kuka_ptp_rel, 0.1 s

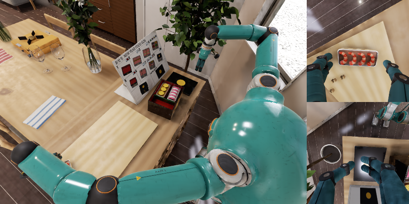R joints 116 101 -77 119 107 -90 -59, 429 -339 144, -1 0 -100, -23 97 0, 13, tips 0 -16 145, 12 15 147, -12 15 147. L joints 121 85 -113 55 -61 78 -34, 559 569 68, -1 -1 -100, 92 -39 0, 123, tips 0 70 145, 12 -69 147, -12 -69 147. Torso joints 366. Base. Camera 184 463 777, 36 -49 -79, -77 -64 4

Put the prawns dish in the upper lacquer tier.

R: GRIP(13.1)
L: PTP_REL {A1 -0.13, A2 -0.03, A3 0.10, A4 -0.29, A5 0.23, A6 0.22, A7 -0.32}
L: GRIP(122.5)
